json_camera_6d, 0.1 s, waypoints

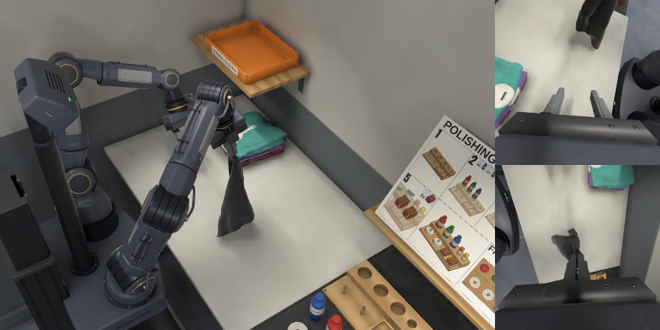R -44 -40 1506, 18 59 79, 82 -54 22, 2. L -185 -63 1759, 30 92 26, -68 40 -61, 50. Base. Camera 1404, 3 -70 -72
{"right": {"position": [-0.044, -0.040, 1.506], "rotation": [-0.552, -0.605, 0.574, 0.815, -0.536, 0.219], "gripper": 0.002}, "left": {"position": [-0.185, -0.063, 1.759], "rotation": [0.667, -0.002, -0.745, -0.683, 0.396, -0.614], "gripper": 0.050}, "base": [0.000, 0.000, 0.000]}

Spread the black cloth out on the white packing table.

{"right": {"position": [-0.044, -0.040, 1.507], "rotation": [-0.550, -0.606, 0.575, 0.817, -0.534, 0.218], "gripper": 0.005}, "left": {"position": [-0.185, -0.063, 1.759], "rotation": [0.670, -0.002, -0.742, -0.681, 0.397, -0.616], "gripper": 0.050}, "base": [0.000, 0.000, 0.000]}
